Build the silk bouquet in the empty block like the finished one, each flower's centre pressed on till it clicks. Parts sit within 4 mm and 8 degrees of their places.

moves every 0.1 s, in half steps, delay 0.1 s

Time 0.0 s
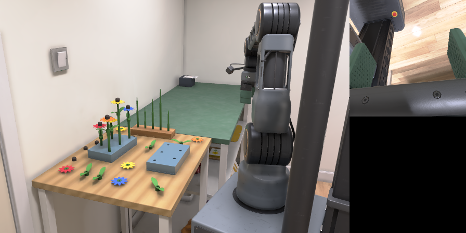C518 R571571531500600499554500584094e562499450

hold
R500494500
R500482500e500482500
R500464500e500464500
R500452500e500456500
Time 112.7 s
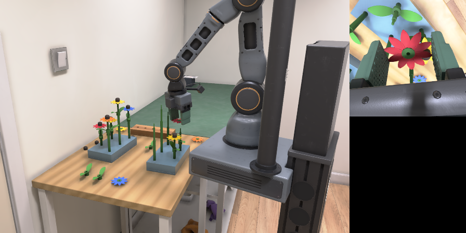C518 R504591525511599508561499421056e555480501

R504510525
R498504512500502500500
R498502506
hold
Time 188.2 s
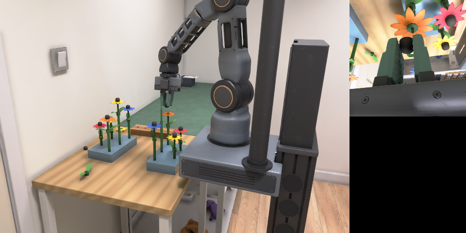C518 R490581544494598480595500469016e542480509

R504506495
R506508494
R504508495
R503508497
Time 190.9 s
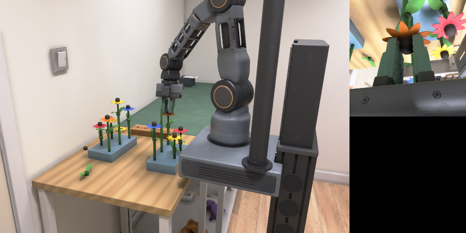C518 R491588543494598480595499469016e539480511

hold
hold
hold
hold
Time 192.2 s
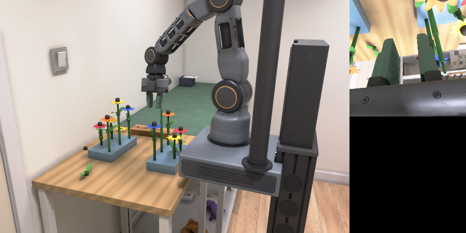C518 R475581534496598482596499471023e536481510

R416538424507492498500
R419550423507492498500
R424558427509492499500
R424562432509492499500
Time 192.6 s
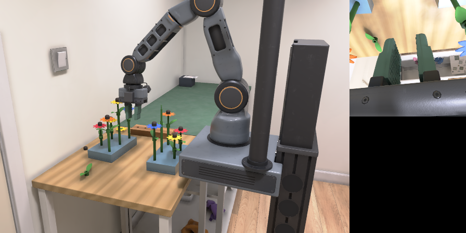C518 R457589518498599487597499476023e521484509

R425568436509492499500
R423572440508492501500
R422574445508492501500
R421574454508494501500
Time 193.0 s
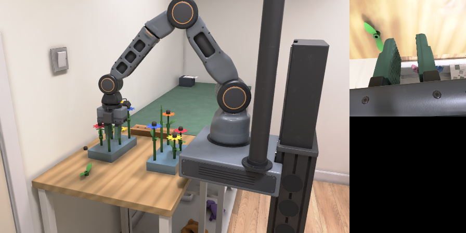C518 R440603504500600494598499482023e502494505

R421570464506494500500
R424562476504494499500
R443546489
R463530496502498501500
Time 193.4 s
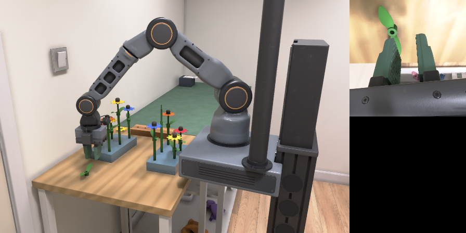C518 R424618496501600499599499486023e485510499

R483512500501500503500
R494504500
hold
hold
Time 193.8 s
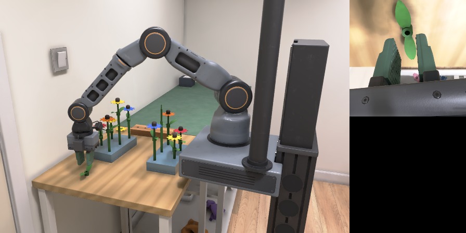C518 R419622495501600500599499486023e482515499

R499518502
R499534502
R500542500
R502538501
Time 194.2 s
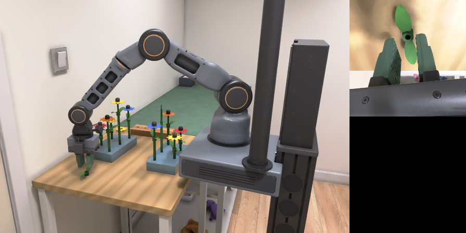C518 R418625495501600500599499486023e480517499

R502528501
R499516502
R500506500
hold
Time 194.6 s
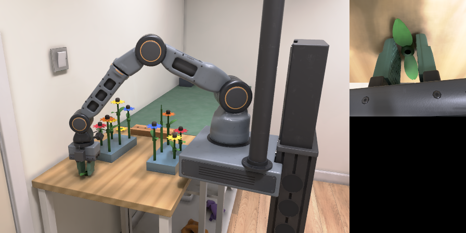C518 R419631495501600500599499486023e478521499

R500500500500500500492
R500500500
hold
hold
hold
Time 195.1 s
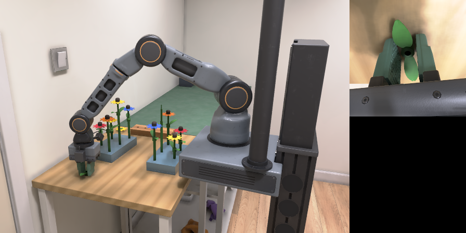C518 R419632495501600500599499486019e478521499

hold
hold
hold
R500484500
R504464501
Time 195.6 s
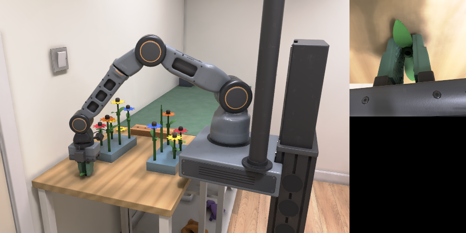C518 R419631495501600500599499486015e478521499

R525442508500502500500
R548426514500504500500
R566414523500506500500
R579408529500508500500
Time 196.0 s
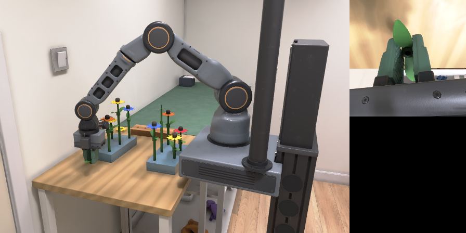C518 R425618497500600500599500485015e485511500

R586410534501508498500
R589414537501508498500
R591416542501510498500
R592420545501510498500
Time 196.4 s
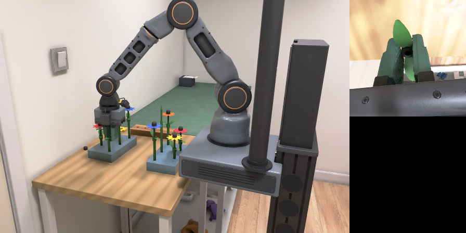C518 R444598505500600500598500478015e503493503

R592426545501510498500
R594428547499510497500
R598428548500510500500
R598430548501508498500
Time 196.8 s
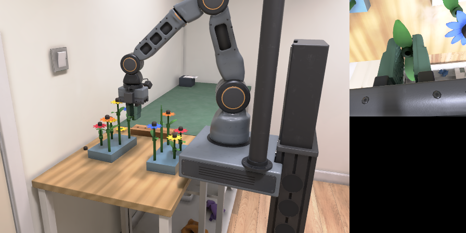C518 R463582515500600500596500471015e528482506

R594434547501506498500
R587442543501504498500
R564458530
R538474517
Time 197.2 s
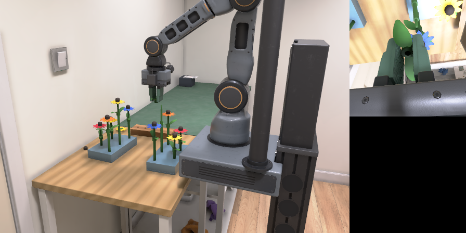C518 R483569524500600500594500467015e553480502

R518488510
R507494505
hold
R500500500
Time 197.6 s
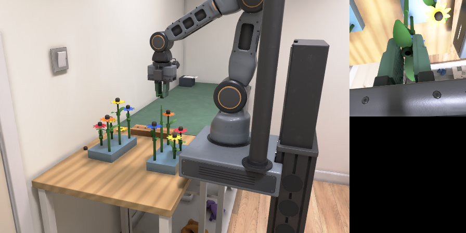C518 R486566526500600500595500467015e558480499

hold
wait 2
R499504502
R497508501499500497500
R497512501498500495500
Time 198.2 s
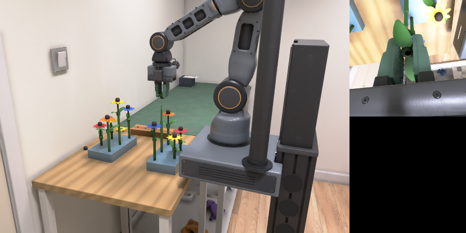C518 R486567526501600500595499467015e558480499

R497512501
R497510501499500497500
R498510499499500496500
R497510501498500495500
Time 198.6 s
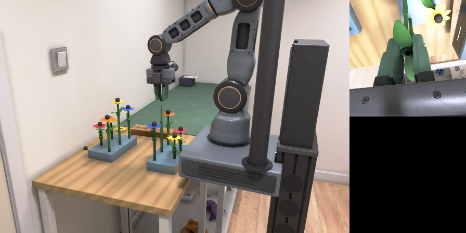C518 R486569526504600499594496467015e555480501

R499512502498500495500
R500512500498500493500
R500510500498500493500
R500510500
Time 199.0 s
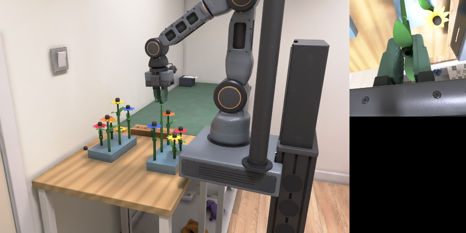C518 R485572526509600497594491468015e551480502

R500510500
R500512500
R500512500
R502512501
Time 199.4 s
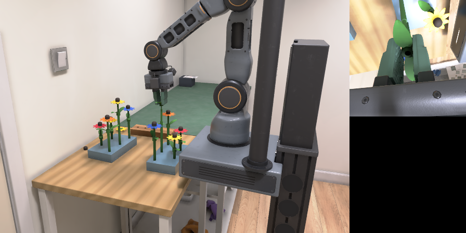C518 R485574526510599497594490467015e549480503

R500510500
R496508501
R493506502499500497500
R495506502498500493500
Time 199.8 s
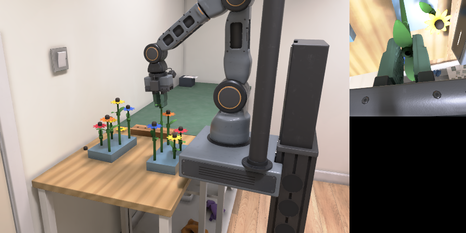C518 R485576526510599497594490467015e547480503

R497508501496500488500
R497510501494500485500
R497508501496500488500
R500504500
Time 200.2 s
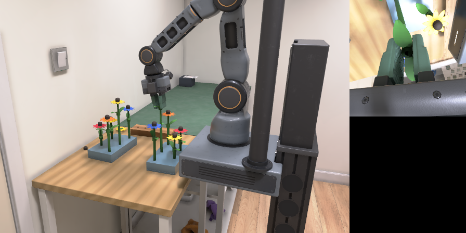C518 R484578527519598494593480468015e541480506

hold
hold
hold
R502504501503500510500
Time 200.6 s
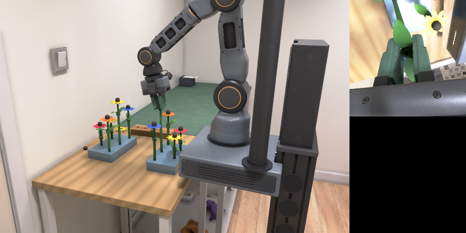C518 R484579527520598493592479468015e539480506

R504506499508500520500
R507510498509500524500
R505514498507500522500
R503522499506500515500
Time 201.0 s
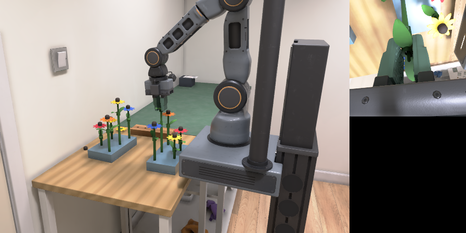C518 R485580526506600498594494467015e545480504

R501530498503500510500
R500534500
R500532500
R500524500
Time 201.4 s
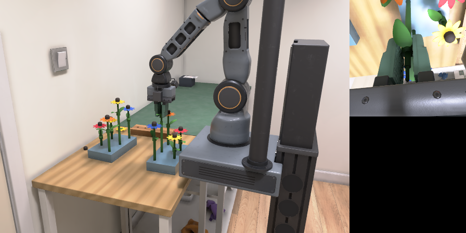C518 R485587526500600500595500467015e545480504

R500514500500500500509
R500506500
hold
hold
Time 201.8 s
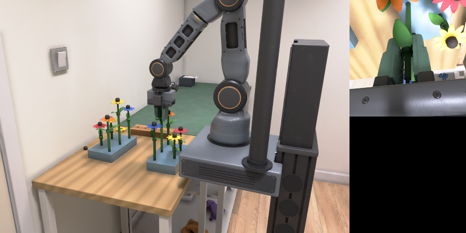C518 R486590526500600500594500467020e542480505

hold
hold
hold
hold
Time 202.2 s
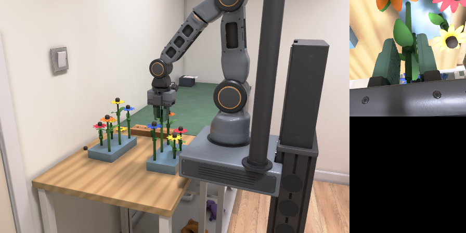C518 R486590526500600500595500467024e542480505

hold
R500486500
R500468500
R502444501
R501428503
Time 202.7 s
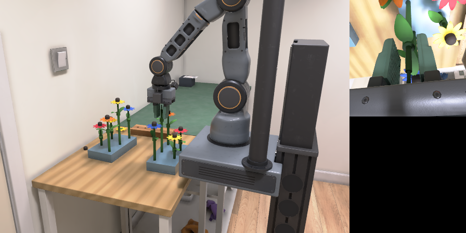C518 R485586526500600500594500467024e545480504

R495438513
R490458528499500497540
R480480559499500497540
R468490586500500500540
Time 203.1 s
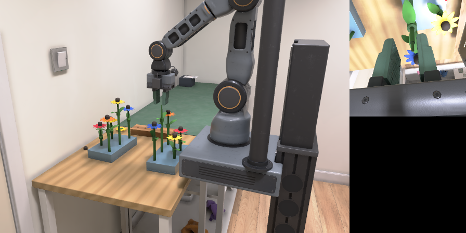C518 R485574529501600500594499467024e552480502

R457500601500498500540
R447508604502496501533
R441518602502492501500
R438526599502486501500
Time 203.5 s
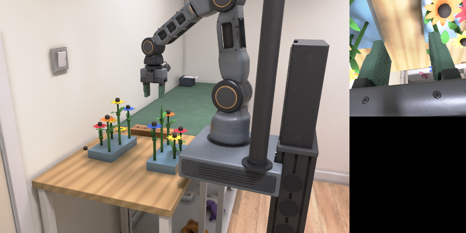C518 R476573549501600499595499468055e537480510

R436536594502482501500
R433544589502478501500
R433552585500476500500
R434558581500476500500
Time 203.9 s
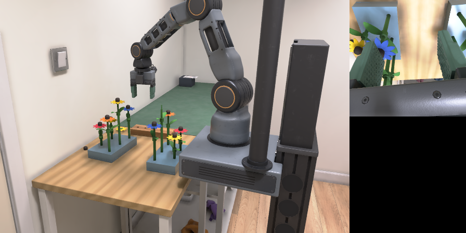C518 R462580569501600500598499481070e520488524

R436564575502474501500
R439570572501474503500
R440576570501474503500
R443580567502474501500
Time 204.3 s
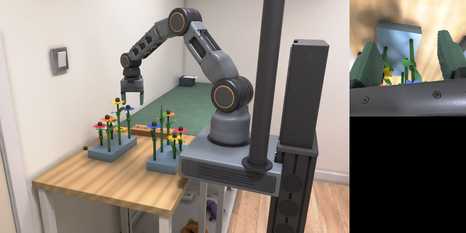C518 R449593586501600499600499499070e505502539

R444582563502476501500
R446586564502478501500
R454584560501482503500
R461576552501486503500
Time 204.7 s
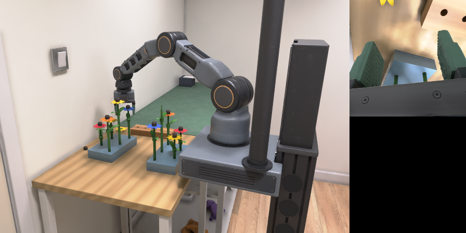C518 R437611600501600500599499517070e494524550

R472558539502490501500
R483540524500494500500
R492518510
hold
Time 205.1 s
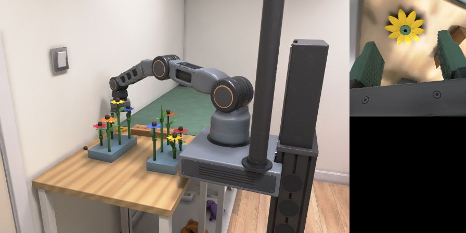C518 R431623609501600499597499524070e490545555

hold
hold
R498516499
R498532499502498501500
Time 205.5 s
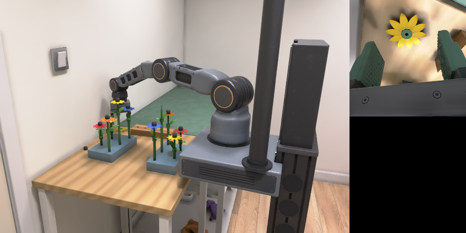C518 R431624609501600499597499524070e490546555

R498540499
R500536500
R500526500
R500516500
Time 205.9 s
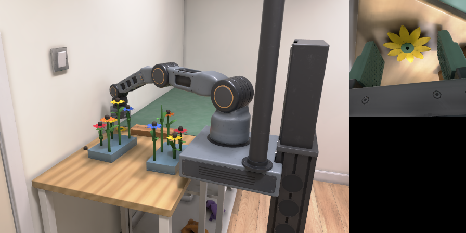C518 R431632609501600500597499525070e489551556

hold
hold
R500500500500500500483
hold
hold
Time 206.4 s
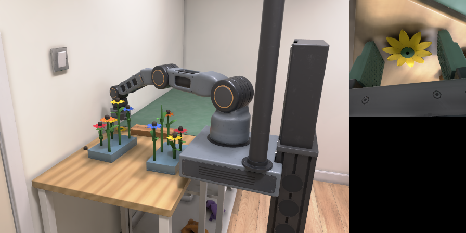C518 R431633609501600500597499525070e489553556

hold
hold
R500500500500500500495
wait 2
R500484500
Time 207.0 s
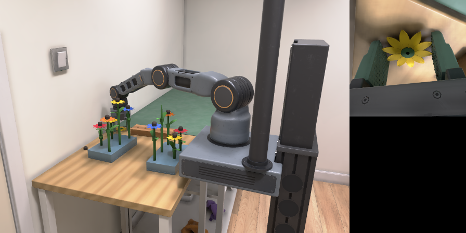C518 R431633609501600500597499525056e489553556

R503464499
R514434490
R529414476
R545400463
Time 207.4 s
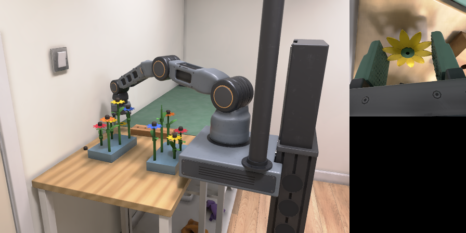C518 R433623608500600500597500525056e490544555

R553398451498498499500
R558406444
R558410435
R561416428499498497500
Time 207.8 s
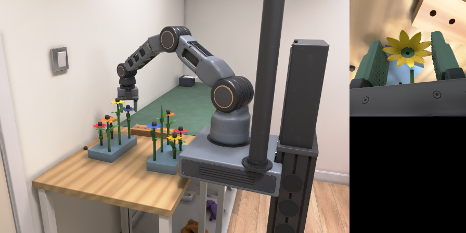C518 R444602597500600500597500526056e498516548

R561422422
R561434415498498499500
R561440409498498499500
R561448403499498497500
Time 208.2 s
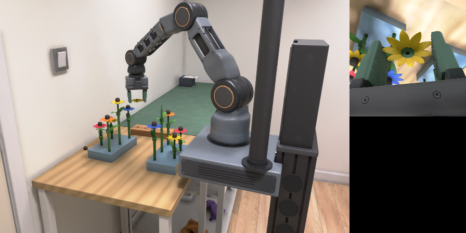C518 R457586580500600500596500527056e511495534

R560456400
R559462396500498500500
R558466393
R557472391498498499500
